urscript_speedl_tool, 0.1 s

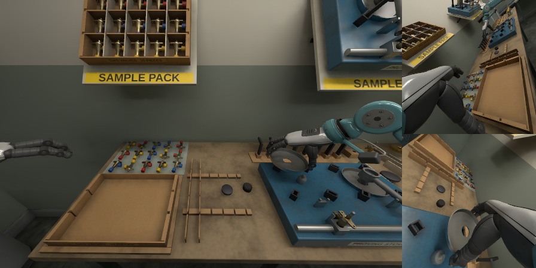R 297 317 334, 4 99 12, -83 -3 56, 96, tips 15 -12 122, 22 112 120, 4 111 123. L -384 253 199, 19 96 18, -72 26 -65, 96, tips 16 36 106, 21 -130 107, 4 -130 108. Base. Head 0 33. Camera 439, 0 54 84, 100 0 0

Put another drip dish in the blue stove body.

speedl(in_tool([0.031, -0.142, 0.009, -0.09, 0.08, -0.88]), a=5) # right
rq_move(6) # right
set_thumb([0.000, 0.000, 0.000]) # right
set_index([0.000, 0.000, 0.000]) # right
set_middle([0.000, 0.000, 0.000]) # right
speedl(in_tool([0.000, 0.000, 0.000, 0.00, 0.00, 0.00]), a=5) # left
rq_move(0) # left
set_thumb([0.000, 0.000, 0.000]) # left
set_index([0.000, 0.000, 0.000]) # left
set_middle([0.000, 0.000, 0.000]) # left
set_base([0.000, 0.000, 0.00])
set_head([0.00, 0.00])
